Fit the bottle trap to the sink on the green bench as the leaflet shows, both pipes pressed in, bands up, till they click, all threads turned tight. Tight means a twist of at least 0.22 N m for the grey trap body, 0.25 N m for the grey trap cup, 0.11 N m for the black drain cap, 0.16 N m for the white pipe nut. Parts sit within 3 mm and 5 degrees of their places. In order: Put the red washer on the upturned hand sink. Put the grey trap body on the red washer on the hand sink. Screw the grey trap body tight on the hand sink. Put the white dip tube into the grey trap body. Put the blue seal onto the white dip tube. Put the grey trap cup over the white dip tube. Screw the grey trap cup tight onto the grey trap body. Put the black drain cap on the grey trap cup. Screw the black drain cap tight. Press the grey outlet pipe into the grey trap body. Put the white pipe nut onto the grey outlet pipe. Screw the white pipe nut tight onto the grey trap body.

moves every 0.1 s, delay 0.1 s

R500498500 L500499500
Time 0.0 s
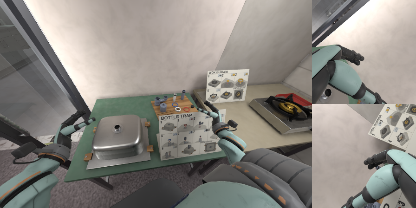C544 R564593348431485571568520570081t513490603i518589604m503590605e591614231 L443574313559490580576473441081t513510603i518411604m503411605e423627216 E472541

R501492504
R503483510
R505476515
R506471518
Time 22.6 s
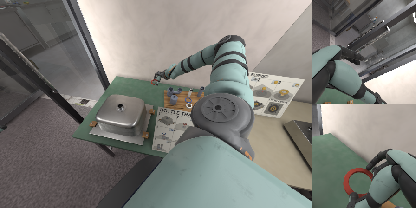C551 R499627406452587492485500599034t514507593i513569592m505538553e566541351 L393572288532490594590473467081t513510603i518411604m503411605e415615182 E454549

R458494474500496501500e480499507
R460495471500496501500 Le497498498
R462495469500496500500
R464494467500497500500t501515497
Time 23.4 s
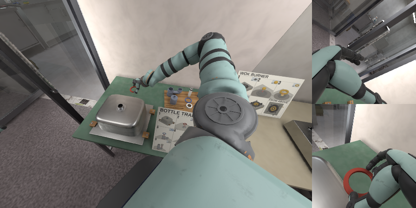C551 R466624379452587486474501597034t515507593i513570592m505538553e551542355 L393572288532490594590473467081t513510603i518411604m503411605e415615181 E454549

R480501466500496500500e483503503
R485505472500496500500
R492508482500497501500
R497511490499498501500
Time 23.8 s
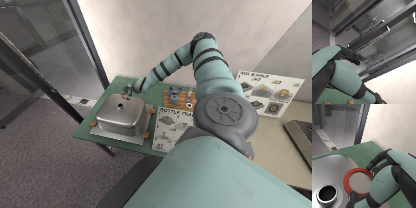C551 R458626366453587484468500595034t515507593i513570592m505538553e546545356 L393572288532490594590473467081t513510603i518411604m503411605e415615181 E454549

R500507495
hold
hold
hold
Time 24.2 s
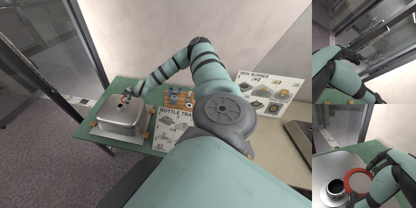C551 R458628364453586483467501594034t515507593i513570592m505538553e545546356 L393572288532490594590473467081t513510603i518411604m503411605e415615181 E454549

hold
hold
R502499500501500500500 L501497498
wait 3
R492503494e496510501
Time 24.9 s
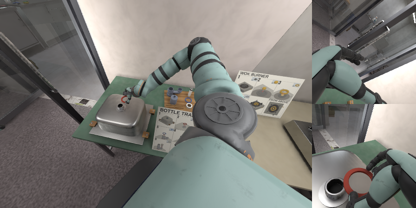C551 R458629365453587483467500594034t515507593i513570592m505538553e545547356 L393571287532490594590473467081t513510603i518411604m503411605e414615181 E454549

R483507489e488520501
R480509487e485519501
R481510488500500501500e484519500
R487511491e489520499
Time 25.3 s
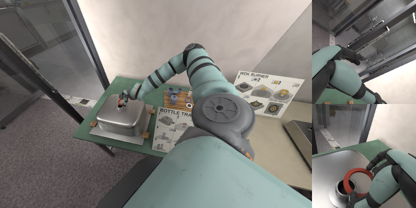C551 R451633361453587483467501594034t515507593i513570592m505538553e539555357 L393572288532490594590473467081t513510603i518411604m503411605e415615181 E454549

R494509494e496516499
R498509497e500513499
R500509499e500514498
R501508500e501512498
